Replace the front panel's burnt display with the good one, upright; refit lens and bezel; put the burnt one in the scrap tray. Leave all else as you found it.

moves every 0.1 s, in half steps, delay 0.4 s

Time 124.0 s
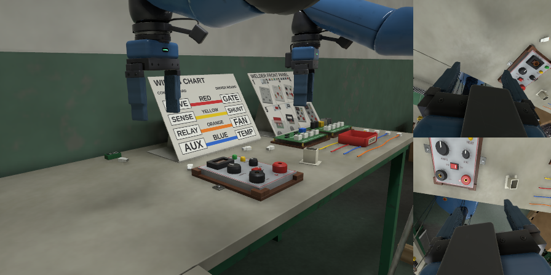C512 R561520434500600500546500589094e598485367 L477518388500600500546500589094e518474321

hold
R500504500 L500504500
R500516500e500518500 L500516500e500518500
R500532500e500536500 L500532500e500536500
R500546500e500544498 L500546500e500544500
R500554500e502542496 L500554500e500542498
R500548500e502540498 L500548500e500542498
R500538500e500540500 L500538500e500540500
R500538500e500540500 L500536500e500540500
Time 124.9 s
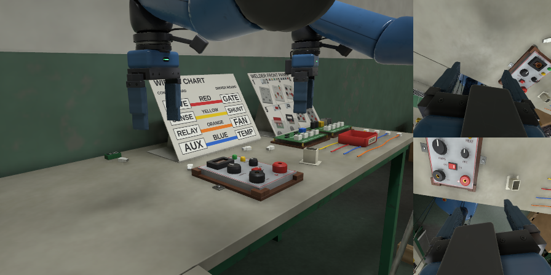C512 R561525434500600500546500589094e598489367 L477523388500600500546500589094e518477321

R500540498e500540500 L500540500e500542500
R500534498e500542500 L500536500e500542500
R500522500e498536504 L500522500e500536502
hold
hold
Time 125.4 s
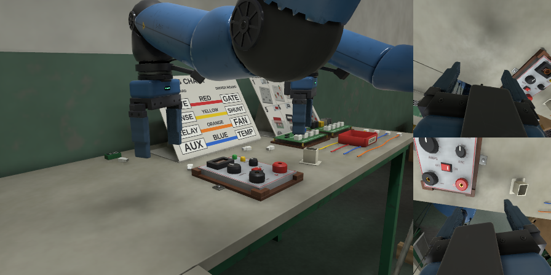C512 R561538434500600500546500589094e598500367 L477536388500600500546500589094e519489321

hold
hold
hold
R484502503500506500487 L499500482500498500500
R463504505500510500500 L499500462500496500500
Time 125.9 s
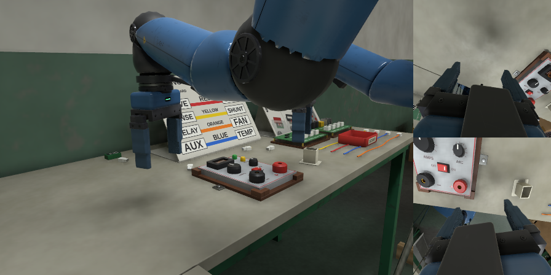C512 R561541434500600500546500589094e598507367 L477540389500600500546500589094e518496322

R443508510500512500500 L499500442500494500500
R429510512500516500500 L500500428500494500500
R411512513500518500500 L499500410500494500500
R399514514500518502500 L496502397500492500500
R389514513500518502500 L494502393498492500500
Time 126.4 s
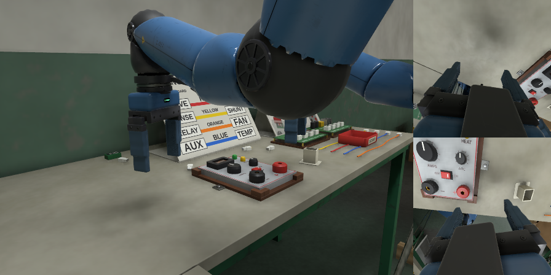C512 R556542435500600500550500586094e597507370 L477540383500600500544500590094e519497318

R385514513500518502500 L494500395498492500500
R390514516500516502500 L497504408498494500500
R404516517500516502500 L502508424498494500500
R427524516500514502500 L500506444500494500500
R451530512500512502500 L499502462500494500500
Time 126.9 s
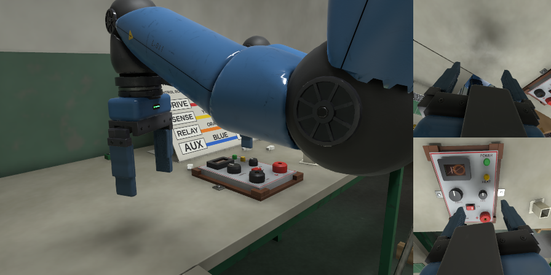C512 R529546439501600500564500577081e586507384 L476540357500600500538500593094e526504301

R477530506500508502500 L500500480
R496526502
R502516500500502500500
hold
hold
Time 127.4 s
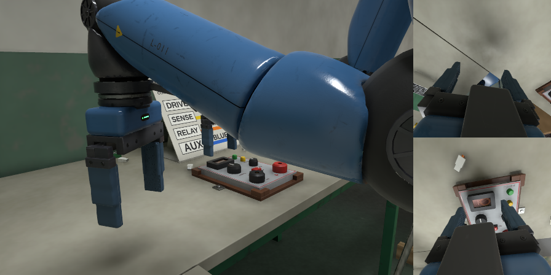C512 R508552442500600500574500568081e571504394 L476541340500600501532500595094e533507291

hold
R504516500502500500503
R506530500
R504526498
R502514500
R500508500500498502497
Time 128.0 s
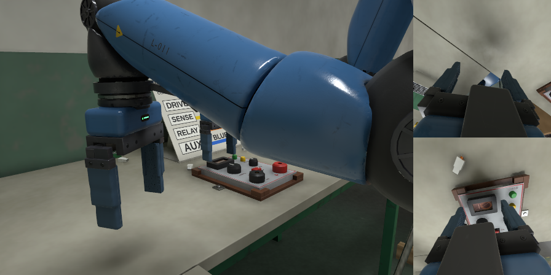C512 R508555443500600500575500567081e571504394 L476541340500600500532500595094e533507290

hold
R500500500500500500500
R500498500500500500506
hold
hold
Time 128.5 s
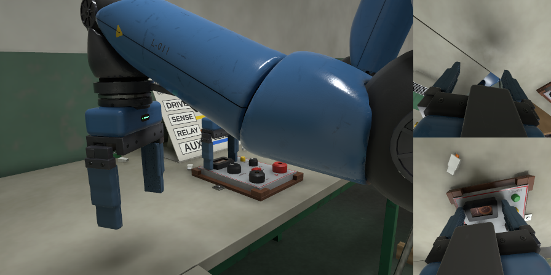C512 R509561443500600500574500567084e572504393 L476541340500600500532500595094e533507290

hold
R502500500500500500473
hold
hold
R500500500
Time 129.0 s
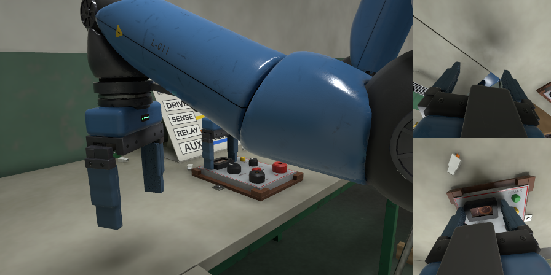C512 R509561443500600500574500567080e572504393 L476541340500600500532500595094e533507290

R500498500500498500500
R500498500500494500500
hold
R500500500500498498500
hold
hold
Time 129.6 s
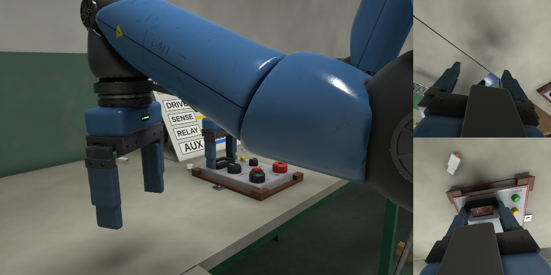C512 R509561443500600500574500568066e573504393 L476541340500600500533500595094e533507290

R500494500500504500500
R500488500500506500500
R500480498500504500500
R504472500
R515466511
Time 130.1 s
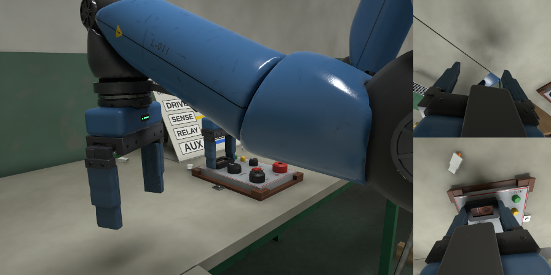C512 R509561442500600500572500569066e572504394 L476541340500600500532500595094e533507290

R530464526
R549472544
R566484559
R577494568
R581500572
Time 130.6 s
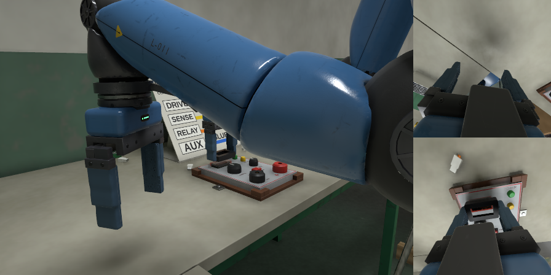C512 R510554443500600500574500567066e573504394 L476541340500600500533500595094e533507290

R579510570
R573524566
R558542555
R541554543
R522556524
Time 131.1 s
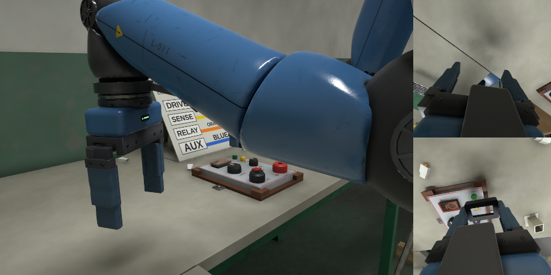C512 R528550459500600500574501567066e577505397 L476541340500600500533500595094e533507290

R509548509
R504534502
R502520500
hold
hold
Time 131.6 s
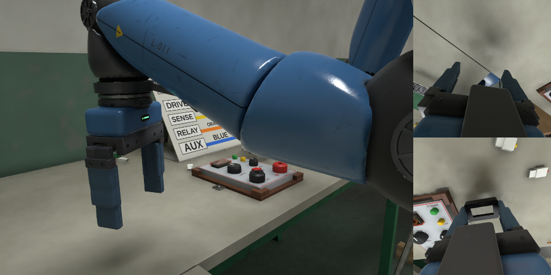C512 R542562473500600499574500567066e579504402 L476541340500600500532500595094e533507290

R500502500500502500500
hold
hold
R500502500500500500514
R500502500500500500513
hold
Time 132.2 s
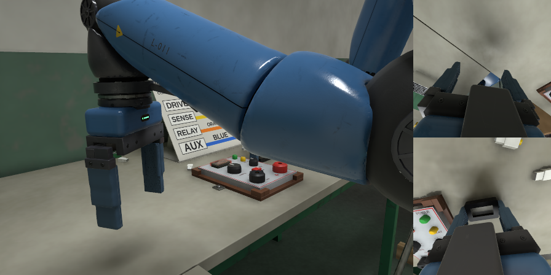C512 R543567473500600500574500567066e580504402 L476541340500600500532500595094e533507290

hold
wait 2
R500498500
R500486500
R500472498
R496460494
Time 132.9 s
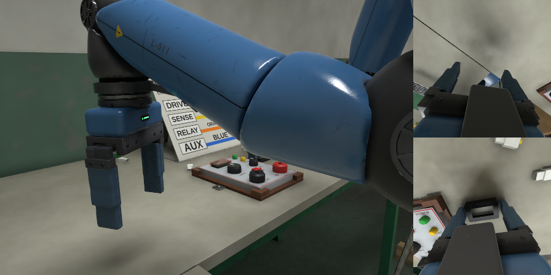C512 R543567473500600500575500567079e580504402 L476541340500600500532500595094e533507290

R489452487
R470448474
R453452456
R438466443
R429482436
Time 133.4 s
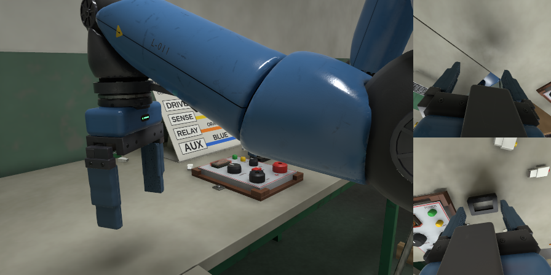C512 R542560472500600500575500567079e580504401 L476541340500600500532500595094e533507290

R427492434
R429498436
R432502441
R438504447
R449510458
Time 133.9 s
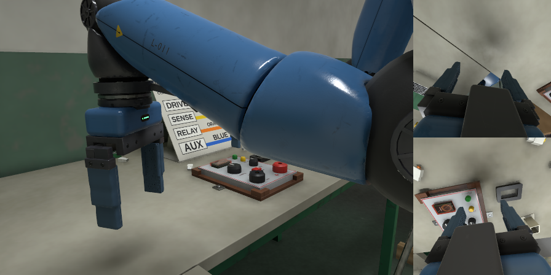C512 R527551458500600501575500567079e577505397 L476541340500600500532500595094e533507290

R462518467
R479522482
R494518496
R500510502
hold
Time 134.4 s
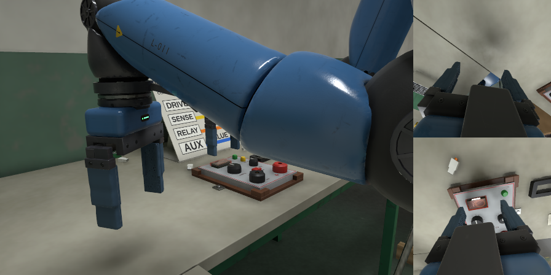C512 R510553444500600500575500567079e572504394 L476541340500600500533500595094e533507290

hold
hold
R502512498500498500488
R504524496
R502522498
R500512500
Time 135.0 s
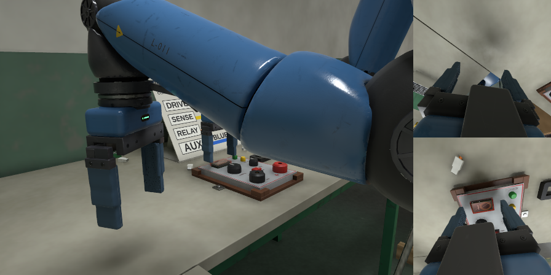C512 R509556443500600500575500567079e572504394 L476541340500600500532500595094e533507290

hold
hold
hold
R500500498500500498473
hold
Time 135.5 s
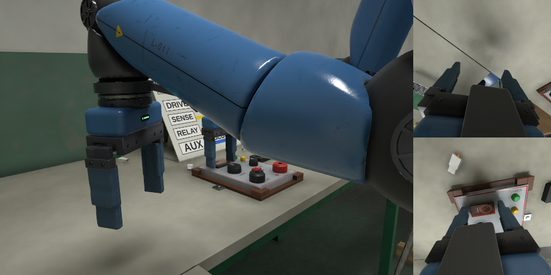C512 R509560442500600500574500567067e572504394 L476541340500600500532500595094e533507290

R500498500500500500500
hold
hold
hold
R500496500
R500486498
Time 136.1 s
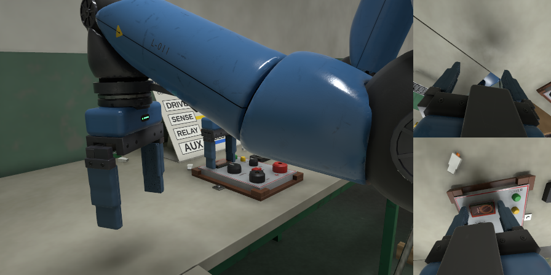C512 R509560442500600500574500567060e572504394 L476541340500600500532500595094e533507290

R500474500
R499464508
R494462528
R488470551
R480486575
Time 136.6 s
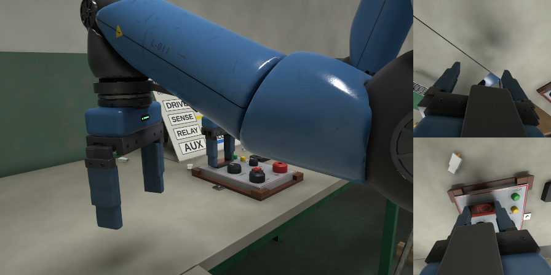C512 R509559442500600500574500567053e572504393 L476541340500600500532500595094e533507290

R475506592
R475526590
R480546571
R488554545
R496552522
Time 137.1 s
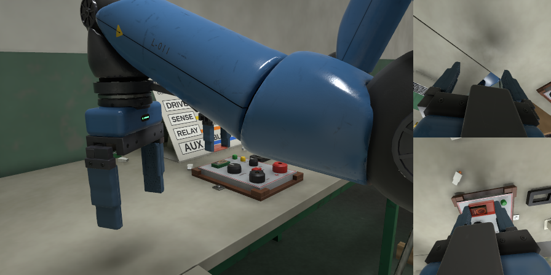C512 R506551453500600500574500567053e566501401 L476541340500600500532500595094e533507290

R501542508 L500498498
R502528502
R502516500
hold
hold
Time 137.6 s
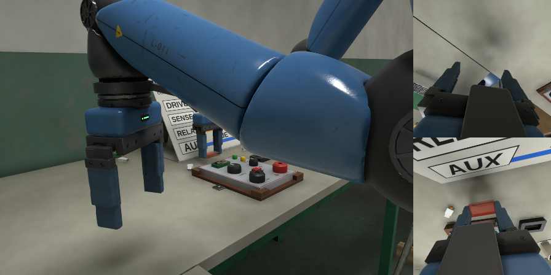C512 R502563469501600499574500567053e558494413 L476541340500600500533500595094e533507290

R500502498500500500514
R500502498500500500513
hold
R500502500
R500498500
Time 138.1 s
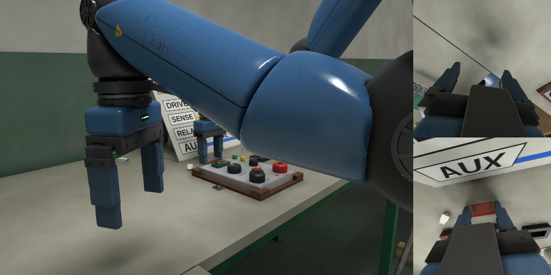C512 R502567470500600500574500567053e557493414 L476541340500600500532500595094e533507290

R500486500
R502470498
R502454494
R503442486
R509442457
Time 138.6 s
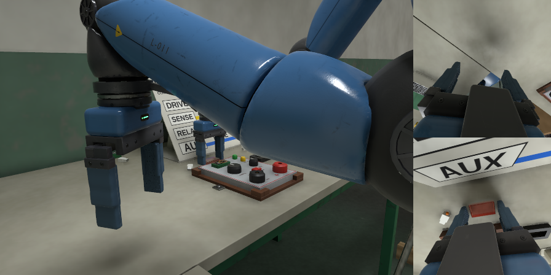C512 R502567470500600500574500567066e557493414 L476541340500600500532500595094e533507290

R520452425
R527472408
R527492406
R520508421
R513514441
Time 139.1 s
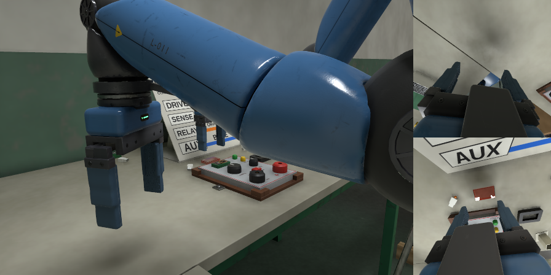C512 R504553463500600501574500567066e561497409 L476541340500600500532500595094e533507290

R505520466
R501524488
R500516498
hold
hold
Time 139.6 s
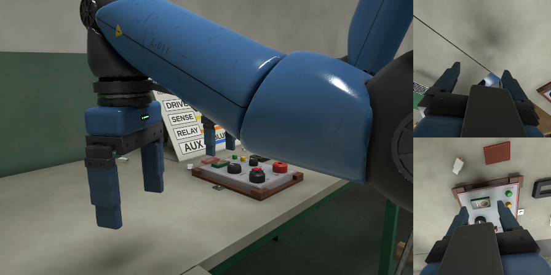C512 R509553443500600501574499567066e571504394 L476541340500600500532500595094e533507290

hold
R498512502500502500496
R496526504
R498524502
R500514500
R500506500
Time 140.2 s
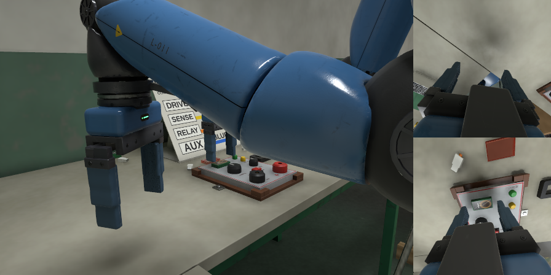C512 R509556442500600500574500567066e572504393 L476541340500600500532500595094e533507290

hold
hold
R500500500500500500473
hold
hold
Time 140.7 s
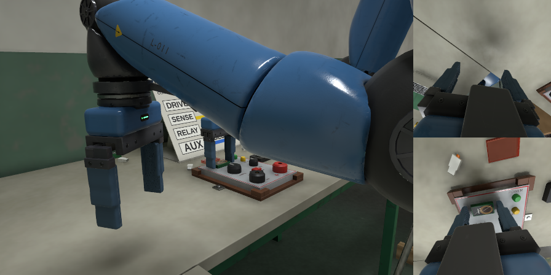C512 R509561442500600500575500567062e572504394 L476541340500600500532500595094e533507290

hold
hold
hold
R500494500
R500486500
R498474498500496500500
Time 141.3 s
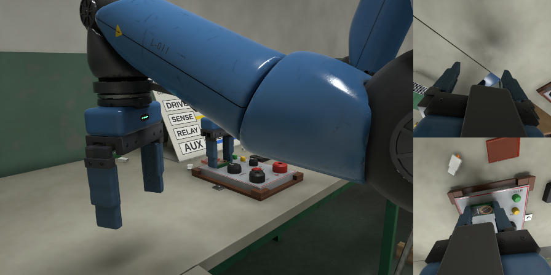C512 R509561442500600500575500567048e572504394 L476541340500600500532500595094e533507290

R492464495500490500500
R479454488500484500500
R460450479500476500500
R446452472498470500500 L500500500
R440456471498468500500
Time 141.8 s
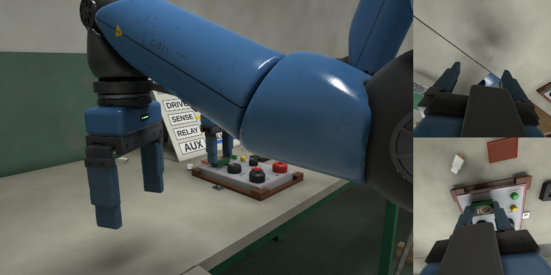C512 R508557442500600500573500568048e572504394 L476541340500600500532500595094e533507290

R448466476500470500500
R461476483500474500500
R477486492500482502500
R490492497
hold
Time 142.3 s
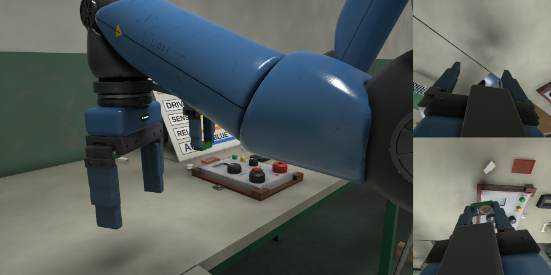C512 R496544436500600500554500584048e564502396 L476541340500600500532500595094e533507290

hold
hold
R500500500 B499497497
B498490488
B495480477
B492470466
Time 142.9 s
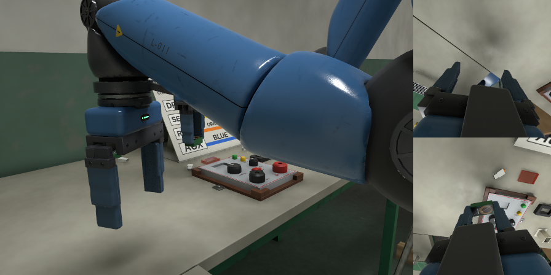C512 R491541434499600500544500590048e560500396 L476541340500600500533500595094e533507290

B490462456
B488456449
B487454447
B487454447
B488458450
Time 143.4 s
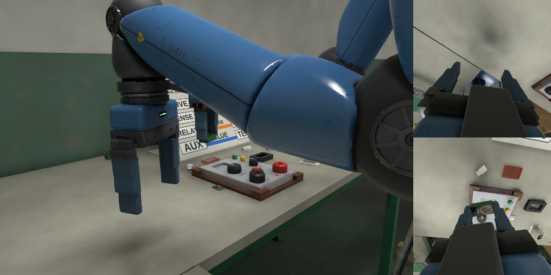C512 R504541446500600501550499587048e570500404 L482541352500600501539499592094e537507300

B490463456
B492470464
B495479475
B497490488
B501499493
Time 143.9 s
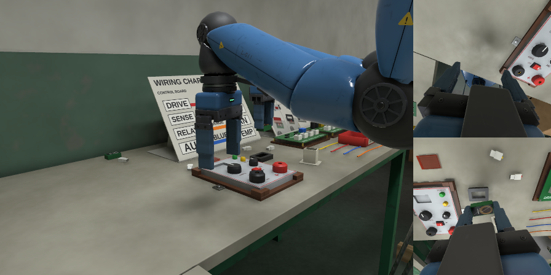C512 R549542478499600500566500575048e605500423 L509541391500600500556500583094e552507327

B505504487
B509506475
B512508463
B515511453
B519513444
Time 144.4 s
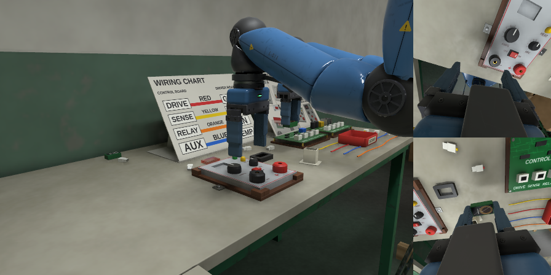C512 R569542488499600500572501569048e620500428 L522541404499600500563501578094e559507338

B521514436
B523515430
B524517426
B525517424
B525516424
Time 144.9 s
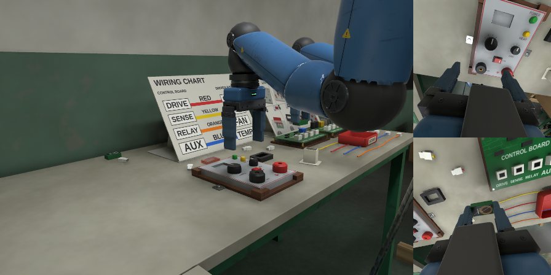C512 R581542496499600500582500557048e623500429 L522541420500600500574500568094e549507349

B525516427
B523516430
B521514436
B518512445
B515510455
